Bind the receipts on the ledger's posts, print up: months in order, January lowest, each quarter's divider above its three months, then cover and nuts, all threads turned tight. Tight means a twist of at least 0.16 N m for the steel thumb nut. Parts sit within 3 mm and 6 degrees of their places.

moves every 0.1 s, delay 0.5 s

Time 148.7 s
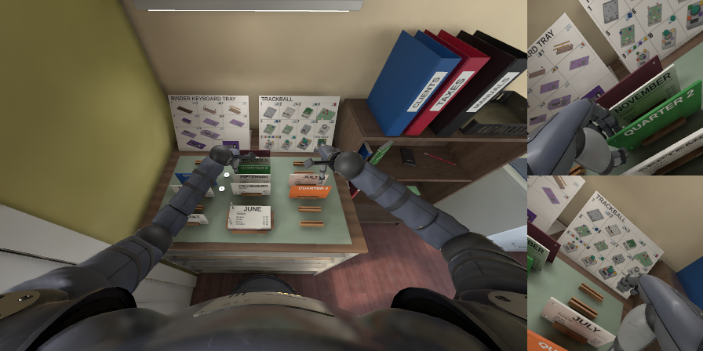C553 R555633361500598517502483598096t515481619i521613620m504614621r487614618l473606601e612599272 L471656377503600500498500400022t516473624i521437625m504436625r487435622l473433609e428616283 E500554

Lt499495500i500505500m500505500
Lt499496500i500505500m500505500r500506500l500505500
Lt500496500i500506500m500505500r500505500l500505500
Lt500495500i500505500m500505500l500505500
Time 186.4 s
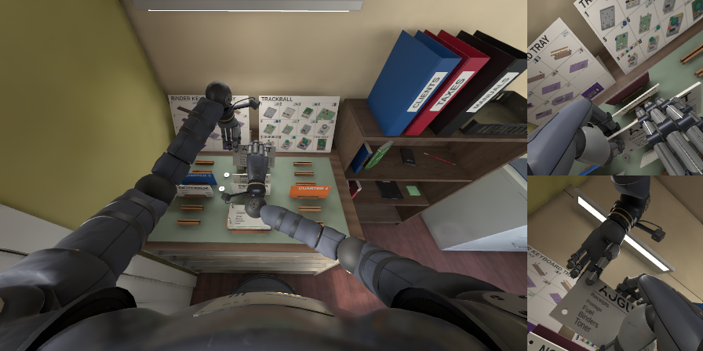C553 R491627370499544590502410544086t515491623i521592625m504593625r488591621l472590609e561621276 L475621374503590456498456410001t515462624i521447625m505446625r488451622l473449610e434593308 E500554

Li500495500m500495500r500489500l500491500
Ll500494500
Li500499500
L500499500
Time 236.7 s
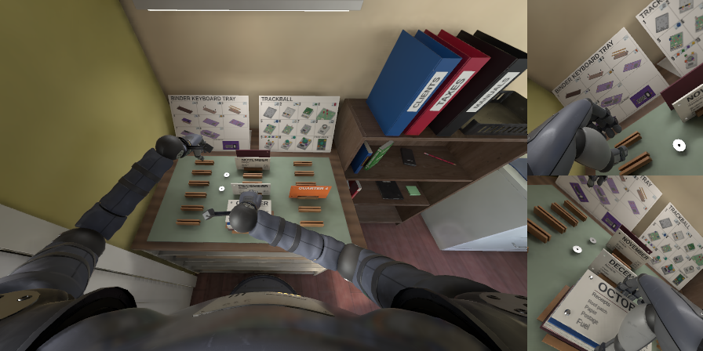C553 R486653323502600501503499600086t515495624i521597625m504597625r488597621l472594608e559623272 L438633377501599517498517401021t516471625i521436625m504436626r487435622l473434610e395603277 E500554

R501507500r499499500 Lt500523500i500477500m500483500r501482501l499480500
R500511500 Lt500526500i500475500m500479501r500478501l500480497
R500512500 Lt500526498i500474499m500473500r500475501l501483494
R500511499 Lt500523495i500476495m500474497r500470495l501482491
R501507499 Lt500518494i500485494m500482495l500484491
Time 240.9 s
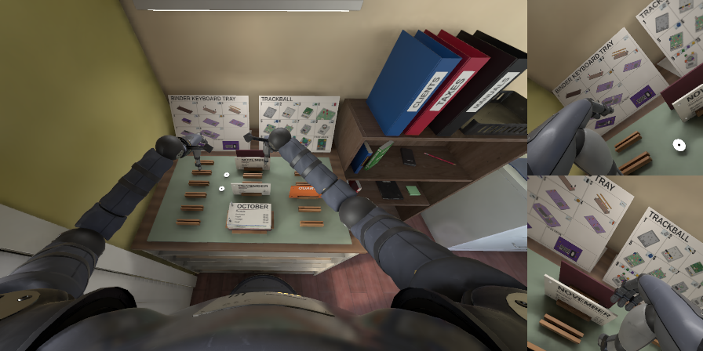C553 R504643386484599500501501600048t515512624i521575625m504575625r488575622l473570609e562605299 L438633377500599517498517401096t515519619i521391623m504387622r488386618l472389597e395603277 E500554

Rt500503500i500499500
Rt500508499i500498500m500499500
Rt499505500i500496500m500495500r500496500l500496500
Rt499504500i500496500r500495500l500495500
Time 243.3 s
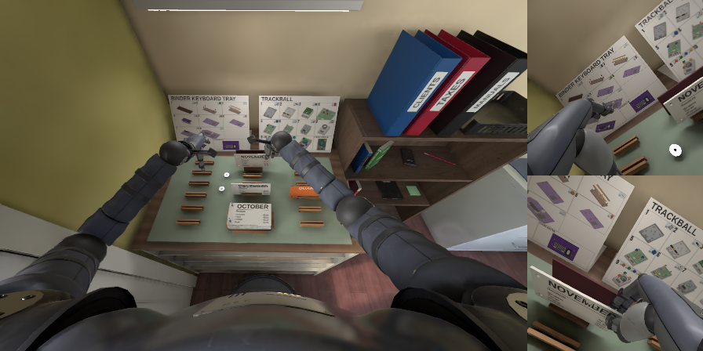C553 R505647389483599501502500600000t515538624i521553625m504553625r488547622l473549609e561605299 L443631374501597526498526403096t515519619i520391623m504387622r488386618l472389597e396606273 E500554

R520494484481500501500 L539491480518500500500e529519476
R520496484481500500500e509486509 L539491479518500500500e529516476
R519496485482500500500e512483509 L539492480518500500500e532514477
R514497489487500500500e509486507 L541494483517500500500e534512480
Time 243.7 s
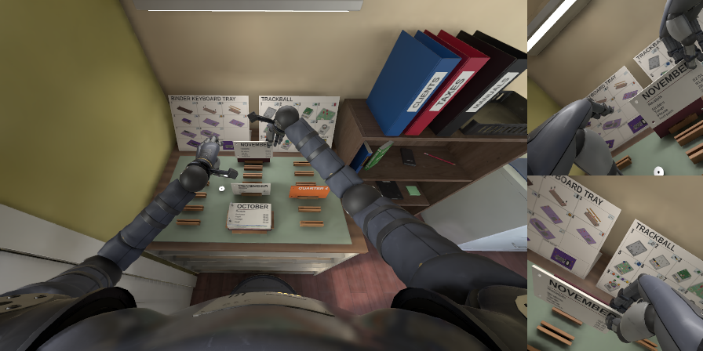C553 R508627386483598491502509600000t515538624i521553625m504553625r488547622l473549609e564598304 L460627366501587550499550413096t515519619i520391623m504387622r488386618l472389597e405616263 E500554

R509498493492500500500e506491504 L544496487516500500500e534509489
R504499497496500500500e503495503 L544502500512500500500
L540509515507501500500
L529515526503501500500
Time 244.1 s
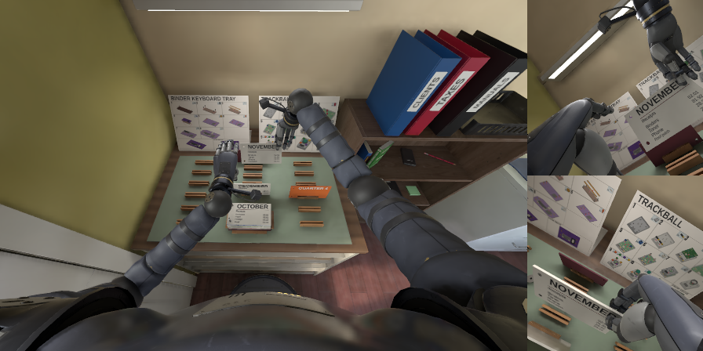C553 R516623378482591464502537593000t515538624i521553625m504553625r488547622l473549609e567593308 L477622357501570571499571430096t515519619i520391623m504387622r488386618l472389597e418625253 E500554

L517517530
L507514525
L502509516500500500500
L499505507
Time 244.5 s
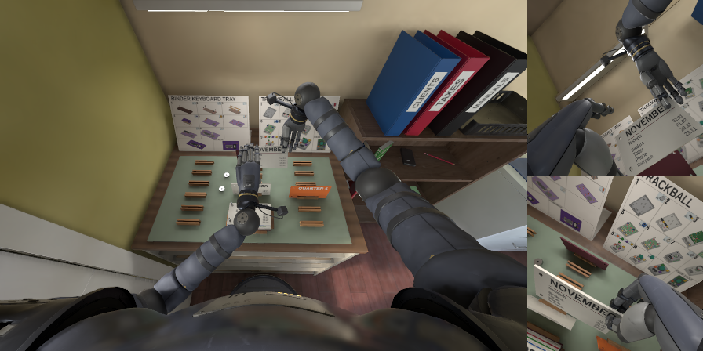C553 R520622374482585451502550587000t515538624i521553625m504553625r488547622l473549609e570589310 L496620353501552585500585448096t515519619i520391623m504387622r488386618l472389597e433629249 E500554

L499501502
R500500499
hold
hold
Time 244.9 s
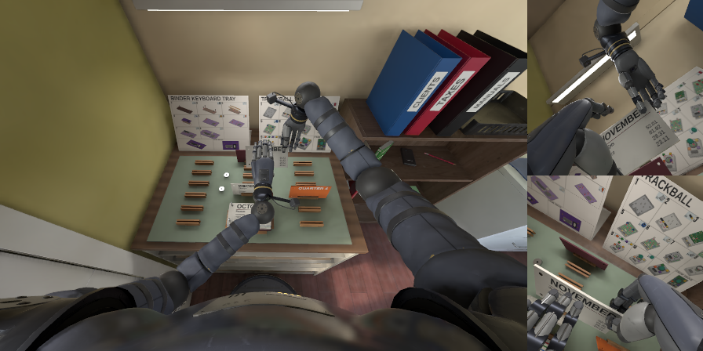C554 R521622374482585451502550587000t515538624i521553625m504553625r488547622l473549609e570589309 L505626364502550587499587450096t515519619i520391623m504387622r488386618l472389597e442628258 E500554

hold
L500500499
hold
hold
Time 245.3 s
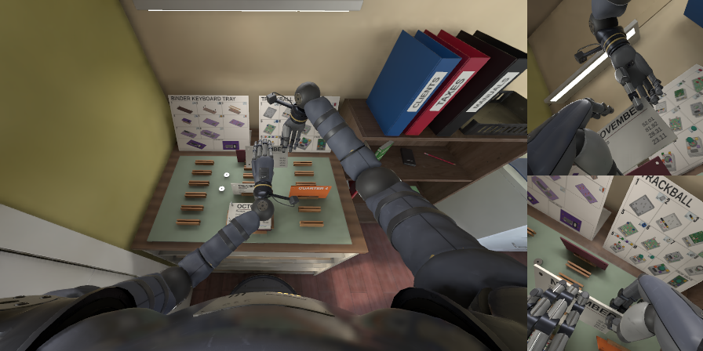C553 R521622374482585451502550587000t515538624i521553625m504553625r488547622l473549609e570589310 L505627367502550587499587450096t515519619i520391623m504387622r488386618l472389597e442628260 E500554

hold
L500501505499501498500t500490504i501511502m500509503r500509504l501512508
L499502509497503496500t500487505i501515503m500512504r500513504l501515509
L499502509i500513502m500512503r500512503
L499501505499501498500t500493502i500505500m500510501r500511501
L500501502t500499500i499500500m500505500r500505500l500502501
Lt500507498i500499500m500505500r500504500l500502501
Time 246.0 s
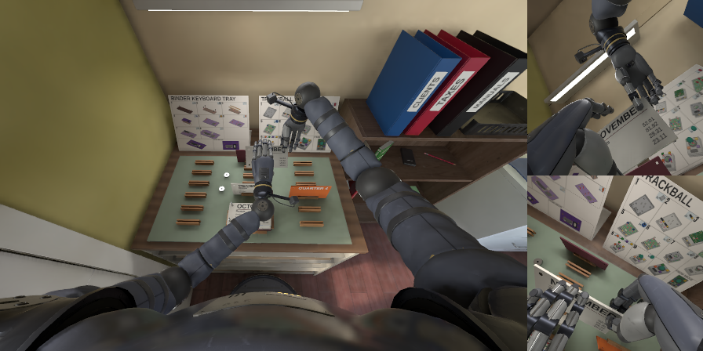C553 R521622374482585451502550587000t515538624i521553625m504553625r488547622l473549609e570589309 L505627367502550587499587450096t515519619i520391623m504387622r488386618l472389597e442628259 E500554

Lt501505499i500502500m501500500r500506500l500504502
Lt500498501i500505500m500504500r500503500l500502501
hold
Li500505500r500507500l500504501
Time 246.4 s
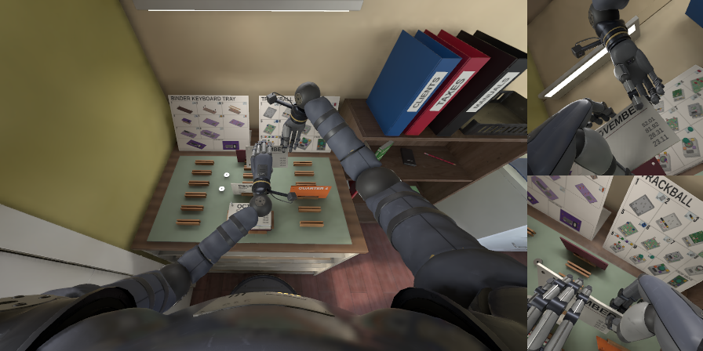C553 R521622374482585451502550587000t515538624i521553625m504553625r488547622l473549609e570589309 L505628370506552585501585447090t515508624i521405625m504401625r488401622l473403606e442628261 E500554

Rt501508497i499494497m500497498 Ll500506502
Rt500503499i500498499m500499499 Lr499500500
Rt500499500i500501500m500501500r500501500l500501500e503496502 Lr500499500
Rt500498500i500502500m500502500r500503500l500503500
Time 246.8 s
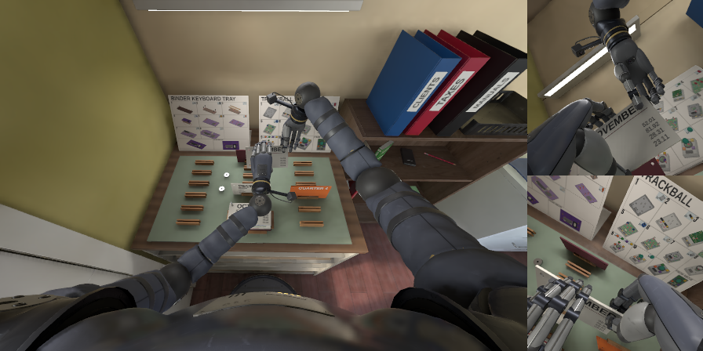C553 R521622374482585451502550587000t515538624i521553625m504553625r488547622l473549609e570589310 L505628370507552585502585447092t515512623i521406625m504404625r488407622l473406608e442627262 E500554

Rt500497500i500504500m500503500r500504500l500504500
R500500500t500496500i500505500m500504500r500505500l500505500
Rt500493500i500509500m500510500r500517501l499515500
Rr500514500l500513500
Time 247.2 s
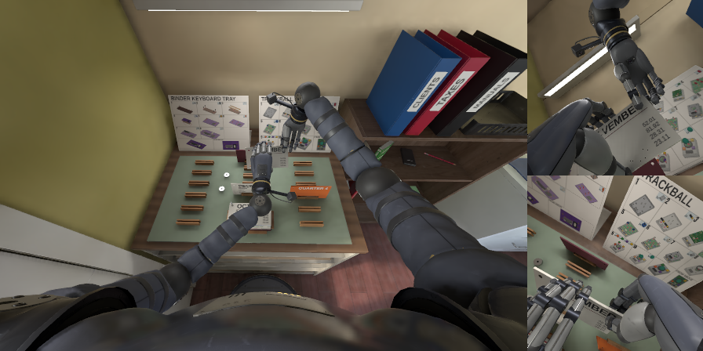C553 R521622374482585451502550587000t515538624i521553625m504553625r488547622l473549609e570589309 L505628370507552585502585447089t515511623i521408625m504407625r488409622l473411609e442627262 E500554

Rt500497500i500505500l500509500
Rl500504500
hold
hold
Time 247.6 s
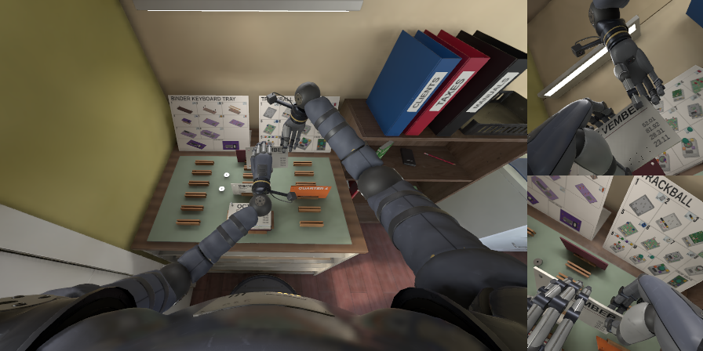C553 R521622374482585451502550587007t515534624i521557625m504556625r488551622l473553609e571588310 L505629370507552585502585447089t515511623i521408625m504407625r488408622l473412609e442628262 E500554

R500498501e503495502
R502492504
R505486507 L500500499499500500500
R513486505505499498500 L498501497497500500500e496501500
R522490500511499497500 L496502493495500500500e491501499
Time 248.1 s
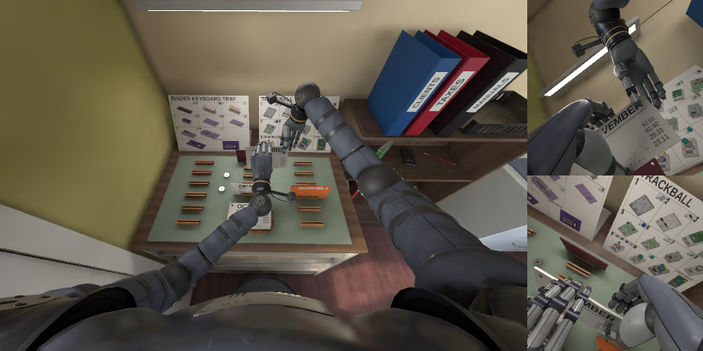C553 R521622374482585451502550587020t515529624i521564625m504565625r488565622l472567609e571588310 L505629370507552585502585447088t515511623i521408625m504407625r488408622l473412609e442628262 E500554

R528501492515500496500 L494504487490500501500e487500496
R529512485517500496500 L492505481485500502500e488501492
R529517481518499495500 L490506478483501502500
R528517481518499495500e535524463 L489507479483501502500
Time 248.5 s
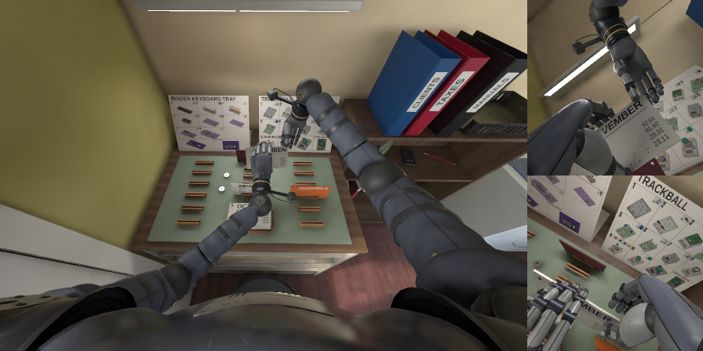C553 R522619375482585452502550587020t515529624i521564625m504565625r488565622l472567609e572585311 L505629370507553585502585447088t515511623i521408625m504407625r488408622l473412609e442628261 E500554

R527517482518499495500 L489508479483500503500
R527518482517499495500 L489508480482500503500e488497502
R528518482517499496500 L490508480482500502500e484495509
R526517483516499496500 L490508479482500502500e487496508
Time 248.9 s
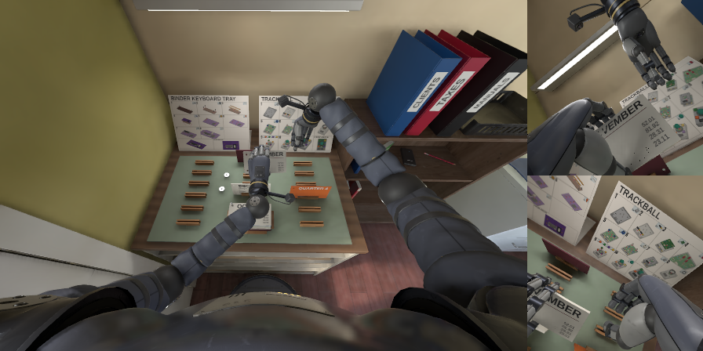C553 R533619373487595471504530595020t515529624i521564625m504565625r488565622l472567609e586590303 L502631364506565576501576435088t515511623i521408625m504407625r488408622l473412609e437628260 E500554

R519513487512499497500 L490508479482500502500
R512508492507500498500 L490508480482500502500
R506504497503500499500 L489509480482500502500
L489510479483501502500
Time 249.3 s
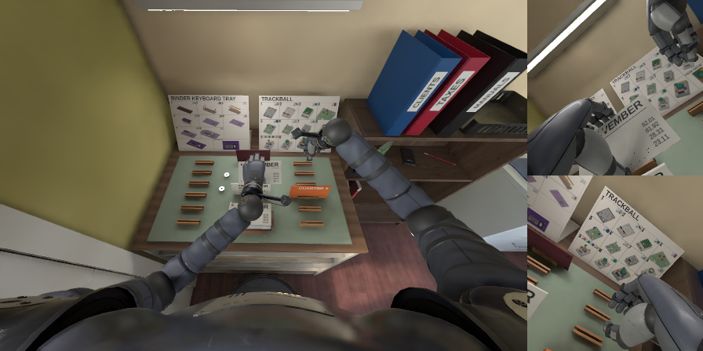C553 R546627366496600498503502600020t515529624i521564625m504565625r488565622l472567609e601599286 L497635354504583556498556417088t515511623i521408625m504407625r488408622l473412609e433628258 E500554

L490514476484501502500e501502490
L491518474487500502500e501503485
L495516478492500501500
L498513485
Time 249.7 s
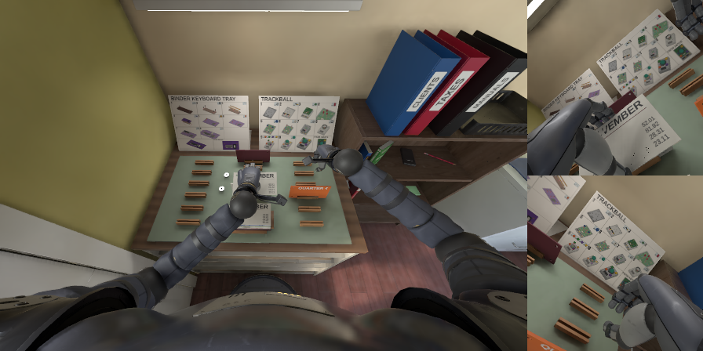C553 R554633361500599516502484599020t515529624i521564625m504565625r488565622l472567609e611601273 L492639344501595532496532405088t515511623i521408625m504407625r488408622l473412609e429627260 E500554

L500508493
hold
R500500500
hold
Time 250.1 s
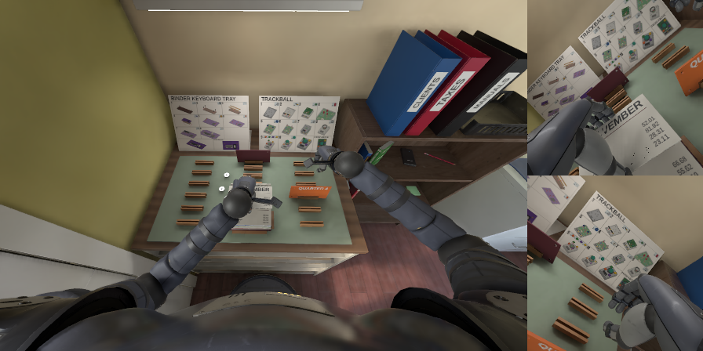C553 R555633361500599517502483599020t515529624i521564625m504565625r488565622l472567609e611601271 L488646332499600509494508401088t515511623i521408625m504407625r488408622l473412609e429627255 E500554

hold
hold
hold
R500500499
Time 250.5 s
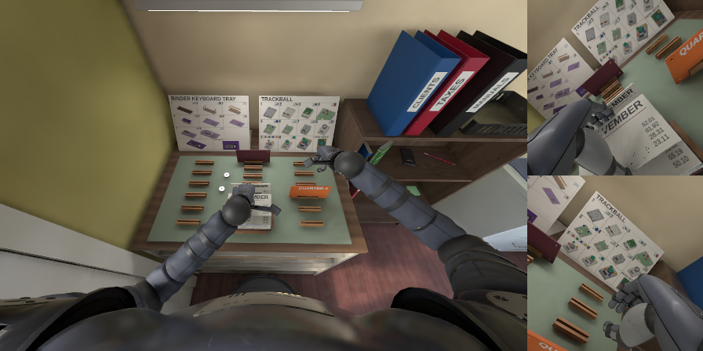C553 R555633361500599517502483599020t515529624i521564625m504565625r488565622l472567609e611601272 L488649328498600506494506400088t515511623i521408625m504407625r488408622l473412609e428628252 E500554

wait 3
L500501491499500501500
L499502484498499501500
L499503486
L500504493499500501500
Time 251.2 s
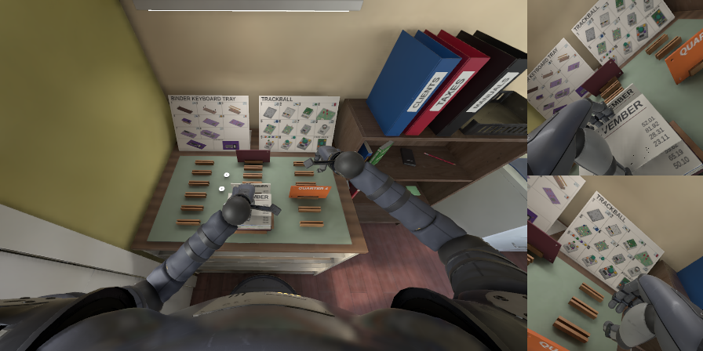C553 R555633361500599517502483599020t515529624i521564625m504565625r488565622l472567609e611601271 L488649329498600506494506400088t515511623i521408625m504407625r488408622l473412609e428628252 E500554

L500505498
L500506500
L500508500
L500508500
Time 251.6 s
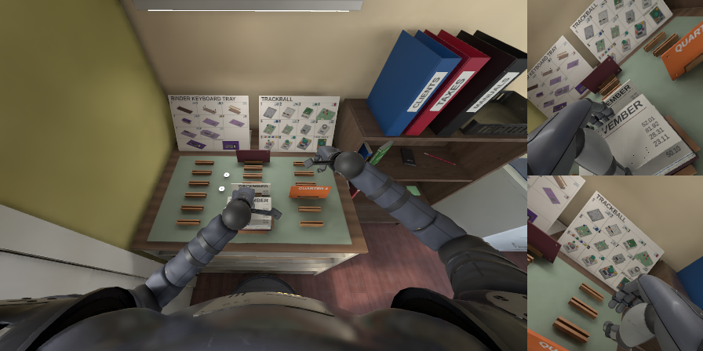C553 R555633361500599517502483599020t515529624i521564625m504565625r488565622l472567609e611600271 L487650324497600504495504400088t515511623i521408625m504407625r488408622l473412609e427628250 E500554

L500505500
hold
hold
hold
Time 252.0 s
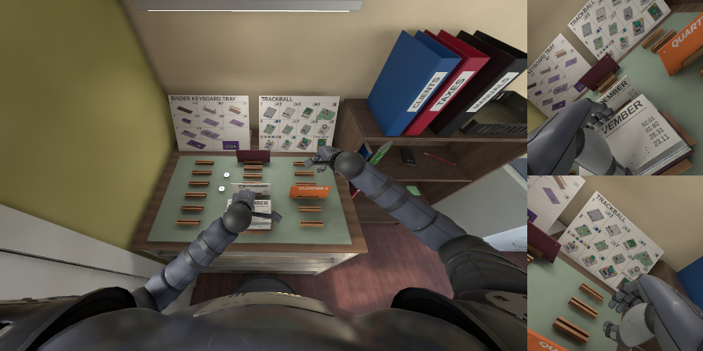C553 R555633361500599517502483599020t515529624i521564625m504565625r488565622l472567609e611600271 L487652323496600504495503400088t515511623i521408625m504407625r488408622l473412609e427628248 E500554

L500500500
L500501500
L500503500
L500504500
L500505500
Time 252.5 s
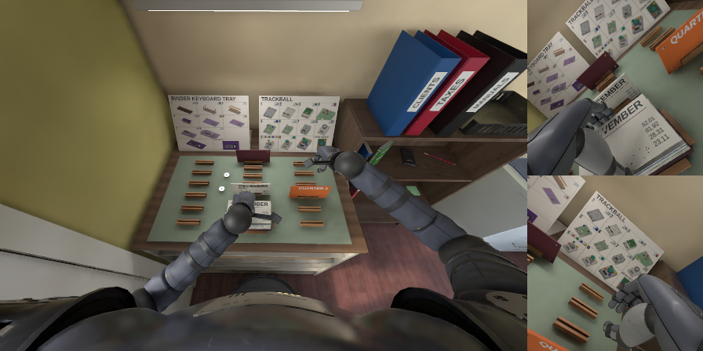C553 R555633361500599517502483599020t515529624i521564625m504565625r488565622l472567609e611600271 L487654323497600504495503400088t515511623i521408625m504407625r488408622l473412609e427628248 E500554

L500506500
hold
hold
hold
Rt500491500i500510500m500509500r500509500l500509500 L499502500
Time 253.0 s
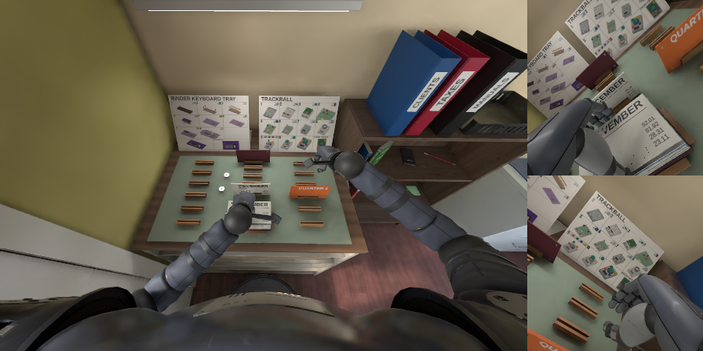C553 R555633361500599517502483599020t515529624i521564625m504565625r488565622l472567609e611600272 L487655324496600504495503400088t515511623i521408625m504407625r488408622l473412609e427628248 E500554

Rt500482500i500518500m500516500r500518500l499517500 L499503500
Rt500475500i500524500m500521500r500524500l500520500 L500504500
Rt500474501i500526500m500524501r500521501l499523495 L500504500
Rt500476500i500520500m500527500r500520500l501518494 L500503500
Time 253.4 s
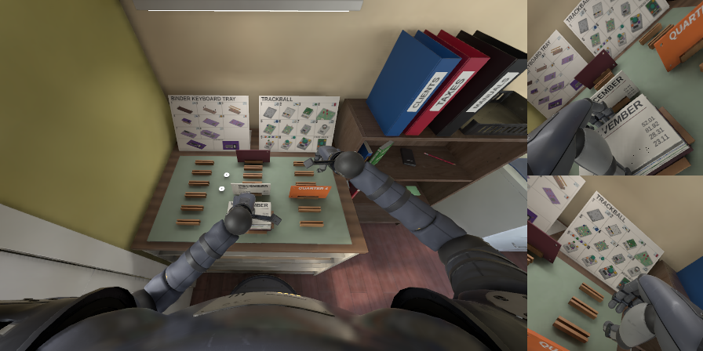C553 R555633361500599517502483599020t515529624i521564625m504565625r488565622l472567609e611600272 L487657324497600504495504400088t515511623i521408625m504407625r488408622l473412609e427628247 E500554

Rt500480496i500523495m500522498r500518497l501517491
Rt500484494m500517495r500516496
Rr500513496
Ri500503498
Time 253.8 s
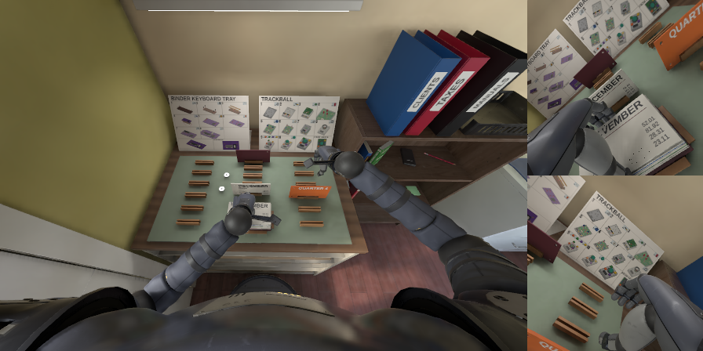C553 R555633361500599517502483599061t515509624i521585626m504583625r487586622l472587610e611600272 L487658324497600504495504400088t515511623i521408625m504407625r488408622l473412609e426628247 E500554

Rl499504497
Lt501497501
Lt500499500i500501500
Rt500500499 L500502499t500501500i500499500r500499500
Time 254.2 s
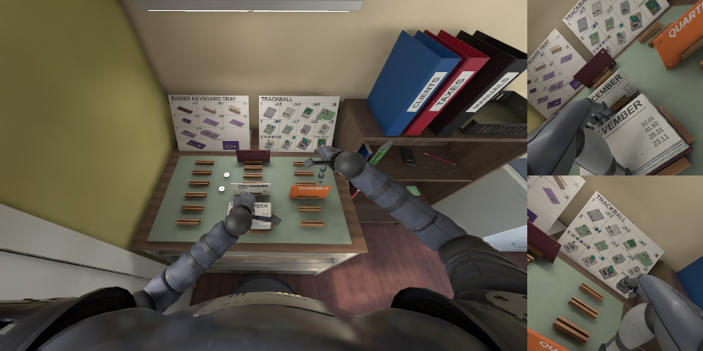C553 R555633361500599517502483599096t515483620i521612622m504611623r487609620l473605602e611601272 L487659324497600504495504400089t515511623i521408625m504407625r488408622l473412609e426628247 E500554

L500496499t500502499i500498500m500498500r500498500l500498500
L500487500t500503498i500497500m500496500r500496500l500497499
L500474501t500505497i500496500m500495500r500495500l500496499
L500464500t500510495i500484497m500482497r500482497l499485493e503499513
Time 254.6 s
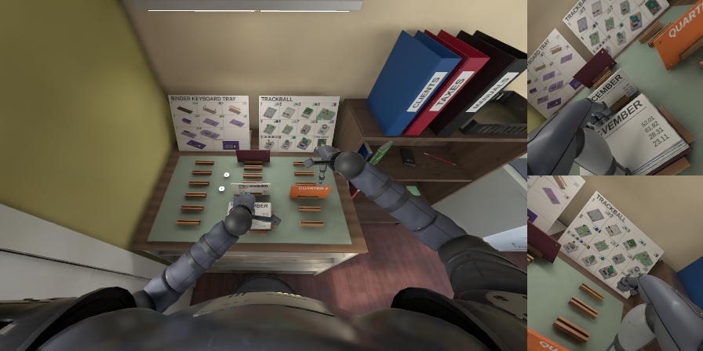C553 R555633361500599517502483599096t515481620i521613620m504613621r487614618l473606601e611601272 L487659324497600504495504400089t515512623i521408625m504407625r488408622l473412609e426628247 E500554

L500466500t499510494i500482495m500483496r500483496l500481491
L500476500500501500500t500505497r500487496
L500487500t501499500
Lt502496502i500499499l499496497
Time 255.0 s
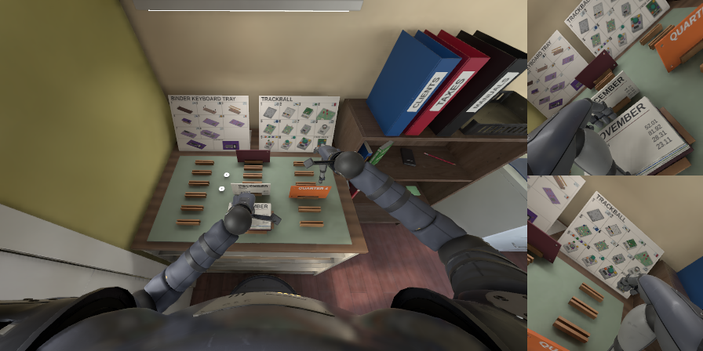C553 R555633361500599517502483599096t515481619i521613620m504613621r487614618l473606601e611600272 L487655323496600504495503400094t515514622i521405625m504405625r488405622l473411609e427628247 E500554

Rl499504497 L500499500t500496502
Lt500498501
Lt500502499i500501501m500502501r500501501l499500500
L497500504t500495503i500509505m500510504r500509504l499510506
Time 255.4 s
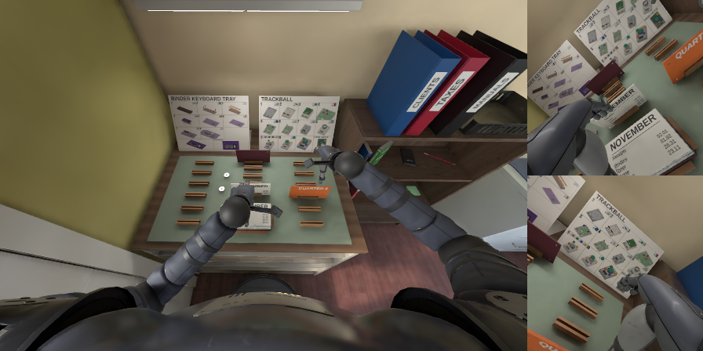C553 R555633361500599517502483599096t515481619i521613620m504613621r487614618l473606601e611601271 L487642323497600504494504400096t515523617i521387620m504387622r488387618l473394601e428628252 E500554

L494500510500499499500t499489505i500511505m500512503r500511504l500511506
L488500521499499498500i500514504m500511502r500511503l500510505
L481500532499499498500t500490503i500510501m500511501r500510501l500510504
L476500539498498498500t500494501i500511500m500513500r500512500l500509503
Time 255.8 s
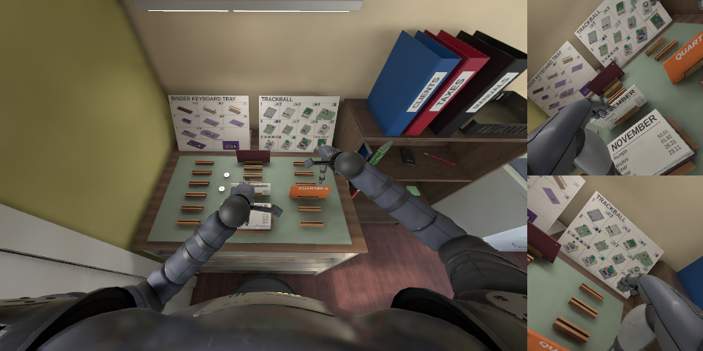C553 R555633361500599517502483599096t515481619i521613620m504613621r487614618l473607600e611601271 L487642323497600504494504400096t515519619i521387620m504387621r488386617l473393601e429628252 E500554

L475500541498498497500t500495501i500512500m500513501r500512500l500510501
L477504540499499497500t500495500i500512500m500512500r500512500l500512500
Rl499504497 L479509537499499498500t500488500i500512500m500512500r500512500l500511500
L484518525500499499500t500489500i500512500m500512500r500512500l500511500
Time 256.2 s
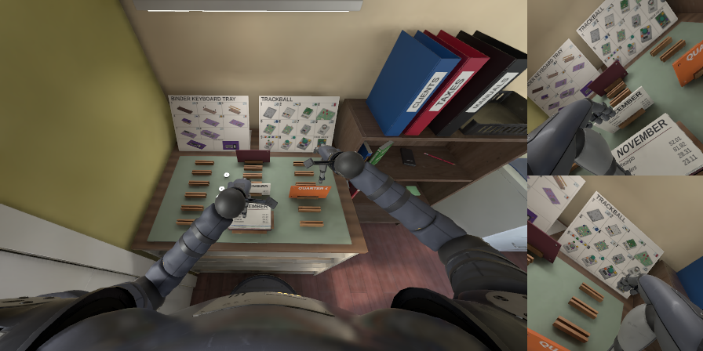C553 R555633361500599517502483599096t515481619i521613620m504613621r487614618l473607600e611601272 L484642330499600503495503400094t515510623i521401625m504400625r488398622l472405607e428627255 E500554

L493527511500499499500t500489500i500512500m500512500r500512500l500511500
Rl499504497 L498527502t500489500i500512500m500512500r500512500l500504500
L500520499501500500500t500489500i500511500m500507500r500512500l500504500e497502494
L501512499t500489500i500505500m500505500r500505500
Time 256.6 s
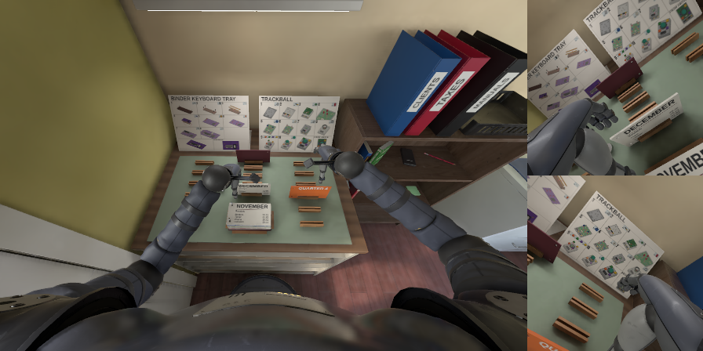C553 R555633361500599517502483599096t515481619i521613620m504613621r487614618l473607600e611601271 L474643348502600500497500400071t515502625i521415625m504416625r488413622l473420609e425624263 E500554

Rl500501499 L500505500t500488500i500503500m500504500r500504500l500503500
Rl500501499 Lt500488500
Lt500497499i500504499
Lt500498500i500502500m500502500r500502500l500502500
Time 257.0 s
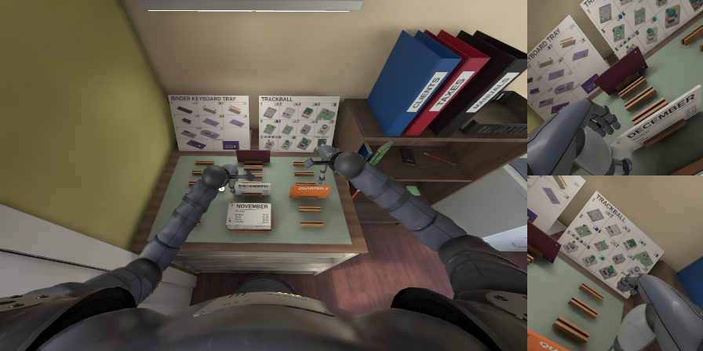C553 R555633361500599517502483599096t515481619i521613620m504613621r487614618l472610599e611601271 L470653353503600499498499400042t515487625i521431625m504431625r488429622l473430609e424624264 E500554

Lt500495500i500505500m500505500r500505500l500506500
Lt500496500m500505500r500505500
Lt500495500i500505500m500505500r500505500l500506500
Lt500495500i500505500m500506500r500505500l500506500
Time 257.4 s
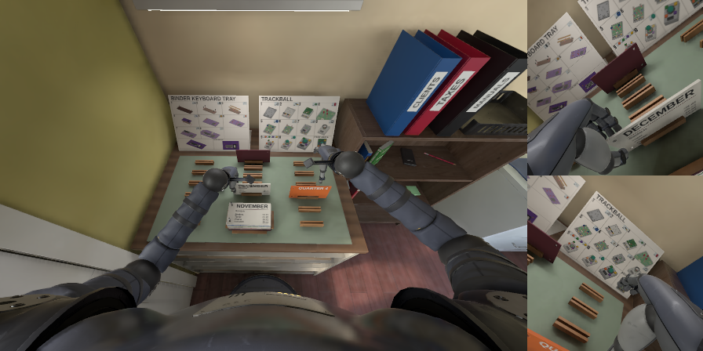C553 R555633361500599517502483599096t515481619i521613620m504613621r487614618l472609599e611600271 L470656353503600500498500400023t515473625i521435625m504435625r488434622l473433609e423624263 E500554

Li500505500m500505500r500505500l500506500
Lt500495500i500505500m500506500r500506500l500506500
Lt500495500i500505500m500505500r500506500
Lt500495500i500504500
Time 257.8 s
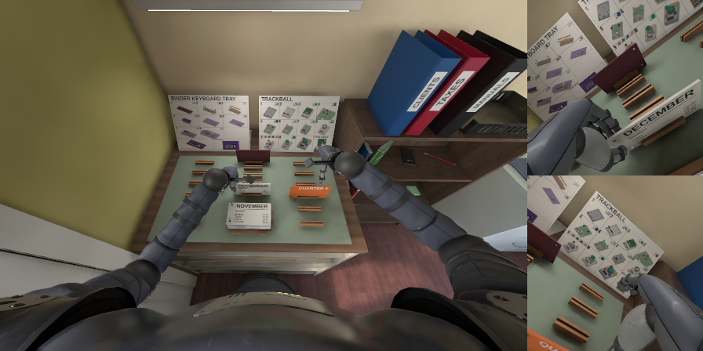C553 R555633361500599517502483599096t515481619i521613620m504613621r487614618l472609599e611600272 L470655353503600500498500400015t515470624i521440625m504440625r488439622l473439609e423624263 E500554

Lt500497499i500502499m500502499r500506500l500504500
Lt501492497i500504498m501503498
Lt501487495i499506497m501504497
Lt501486495i499507497
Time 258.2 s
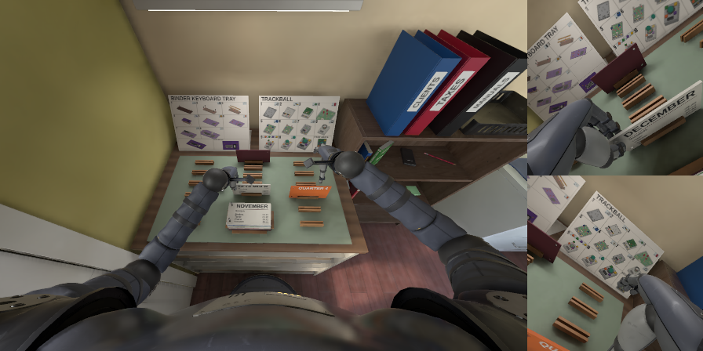C553 R555633361500599517502483599096t515481619i521613620m504613621r487614618l472609599e611600272 L470655353503600500498500400003t515465625i521446626m504447626r488446622l472446610e423624263 E500554

R496499499502500500500 L500495499t501486495i499508497m500505498l500501500
R490497497505500500500 L500487499
R481495494510500499500 L500473500
R471492491514500499500 L500460500
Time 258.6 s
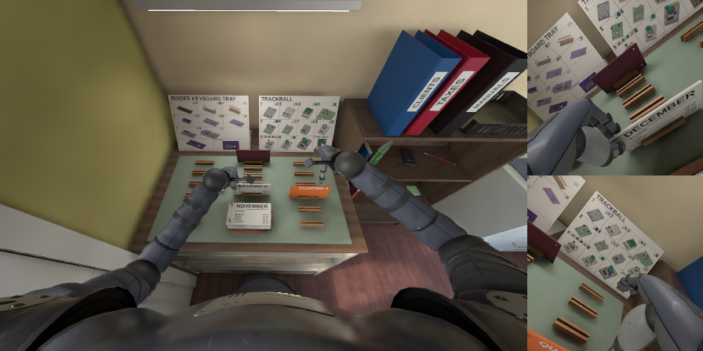C553 R555633361500599517502483599096t515481619i521613620m504613621r487614618l472609599e611600272 L470655353503600500498500400000t515463624i521447625m504448626r488452622l472450610e423624263 E500554

R465491489517500500500 L500453501499500500500
R464490488518500500500 L500451503498500500500
R464491489518500500500e477521490 L502458512493500500500
R464491490519500500500e476520490 L504469523487500500500
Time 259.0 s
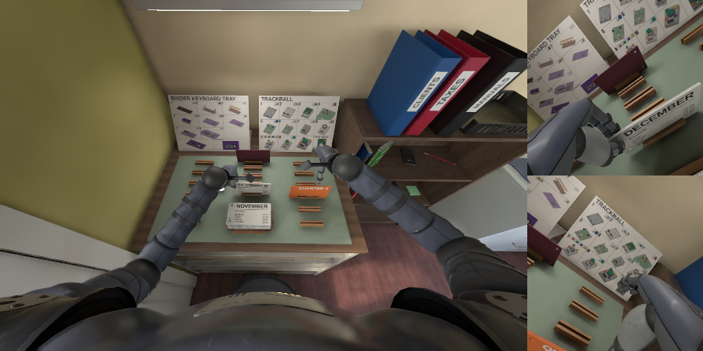C553 R552632360500597522502478597096t515481619i521613620m504613621r487614618l472610599e611602271 L470652353503600500498500400000t515462624i521447625m504448626r488453622l472451610e423624264 E500554

R464492490519500500500e474520489 L506479530483500500500e514469553
R465492490518500499500e472518490 L507488532482500500500e506462551
R465492490518500499500e472516492 L505492530483500500500e505460545
R464491490519500500500e472514493 L503493528484500500500e509461539
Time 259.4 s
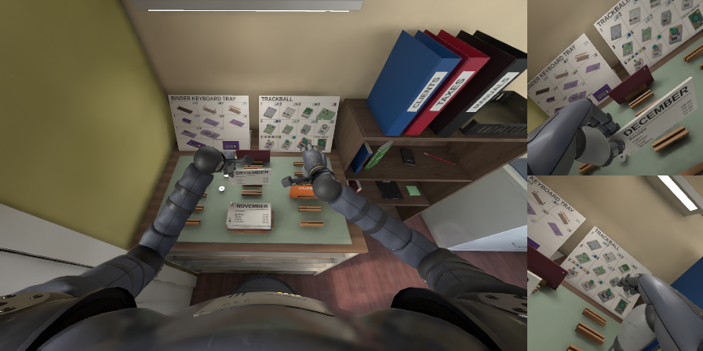C553 R537627357501589546502454589096t515481619i521613620m504613621r487614618l472610598e603610267 L471631354503600498498498400000t516462624i521447626m504448626r488453622l472451610e424621273 E500554

R462491491519500500500e470512497 L503494522487500500500e509467529
R460493493518500499500e467510502 L503496515492500500500e507476519
R458498502515500500500e464507509 L501498507496500500500e503488509
R456504514511500500500e460503517 L500499502
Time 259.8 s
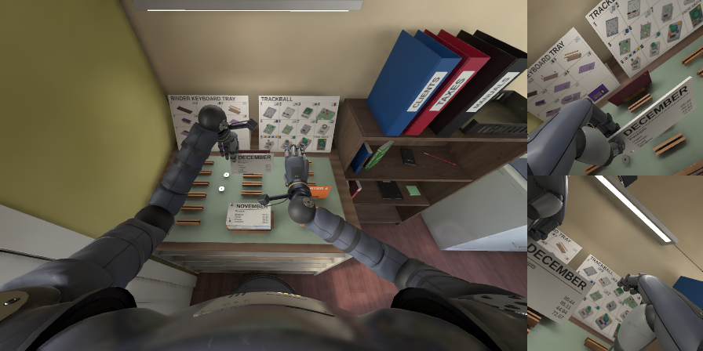C553 R521623353502572569501431572096t515481619i521613620m504613621r487614618l472610598e591619262 L473623365503596472498473404000t516462624i521447626m504448626r488453622l472451610e429608294 E500554

R464510525506500500500
R477515532
R490515530
R498510522500499500500
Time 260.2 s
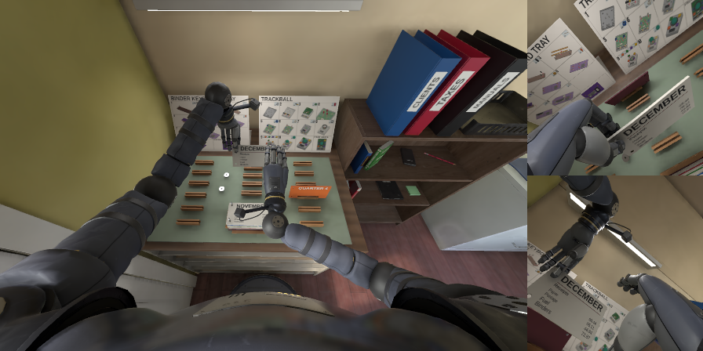C553 R504619350502551586501414551096t515481619i521613620m504613621r487614618l472610598e578625261 L475621373502590456498456410000t516462624i521447626m504448626r488453622l472451610e433594307 E500554

R501505512
hold
hold
R500500500 Lt500488496m500505497
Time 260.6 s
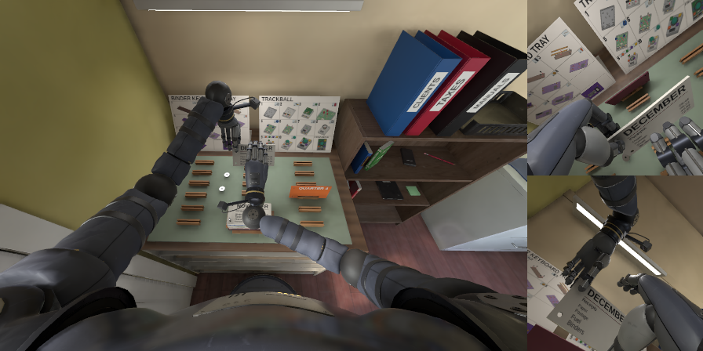C553 R491624362502544590501410544096t515481619i521613620m504613621r487614618l472610598e563625269 L475621374503590456498456410000t516462624i521447626m504448626r488453622l472451610e434593308 E500554

Rt500501501i500498501m500499501r500497501l500497502
R501502505499498502500t500509505i500490505m500490504r500488504l500487508
R502503510497494506500t500511505i500488505m500488504r500487503l500487508
R502504510497494506500t500512504i500487504m500489503r500490502l500490505
